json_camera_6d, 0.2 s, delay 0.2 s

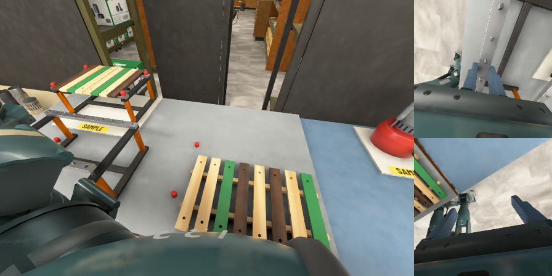R 477 188 176, 0 71 70, 87 35 -35, 110. L -464 43 439, 0 71 70, 22 -69 69, 21. Base. Head 30 45. Camera 517, 0 -71 -70
{"right": {"position": [0.477, 0.188, 0.176], "rotation": [0.495, -0.611, 0.618, 0.869, 0.348, -0.352], "gripper": 0.110}, "left": {"position": [-0.464, 0.043, 0.439], "rotation": [-0.976, -0.151, 0.159, 0.219, -0.686, 0.694], "gripper": 0.021}, "base": [0.000, 0.000, 0.000], "head": [0.517, 0.780]}

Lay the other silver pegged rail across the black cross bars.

{"right": {"position": [0.477, 0.188, 0.175], "rotation": [0.495, -0.611, 0.618, 0.869, 0.348, -0.352], "gripper": 0.110}, "left": {"position": [-0.464, 0.049, 0.446], "rotation": [-0.976, -0.152, 0.158, 0.219, -0.686, 0.694], "gripper": 0.000}, "base": [0.000, 0.000, 0.000], "head": [0.516, 0.780]}
